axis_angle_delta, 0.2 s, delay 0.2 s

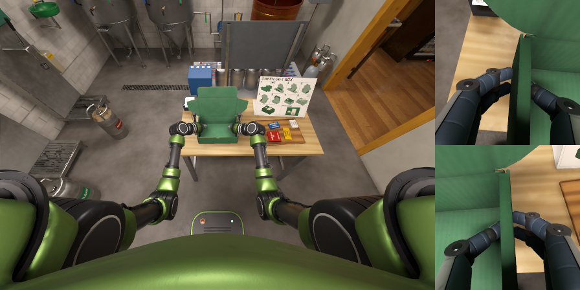R 661 -116 202, 67 1 -74, 2 -100 1, 3, tips 0 -8 143, 12 12 147, -12 12 146. L 668 122 201, 68 1 -73, 2 -100 0, 3, tips 0 21 143, 12 0 146, -12 0 146. Base. Camera 92 3 947, 50 -1 -87, -1 -100 0

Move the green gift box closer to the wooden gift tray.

right position: 0.6 -0.1 -0.2; rotation: 0.98 0.22 0.00 0.5; gripper: 0.0; thumb: 0.0 1.9 -1.0; index: 0.0 -2.0 -1.0; middle: 0.0 -1.7 -0.8
left position: 0.6 -0.3 -0.2; rotation: -0.17 0.89 -0.43 0.3; gripper: 0.0; thumb: 0.0 -1.8 -0.7; index: 0.0 1.6 -0.9; middle: 0.0 1.7 -0.9
base: 7.1 -3.3 0.1
